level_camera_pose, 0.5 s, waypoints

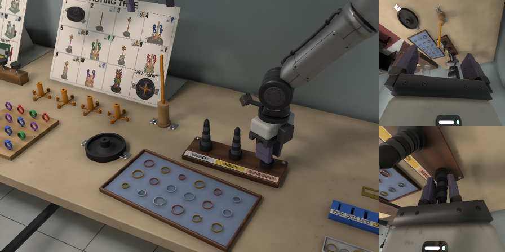R 189 610 764, 0 100 -1, 75 0 66, 26. L -98 350 1042, 10 96 -25, 92 0 38, 94. Base. Camera 670, 0 57 82, 100 0 0
R547652441500600499575500566026 L476588511510596475592500538094 B500500500

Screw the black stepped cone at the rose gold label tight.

R547652441501600499582500557000
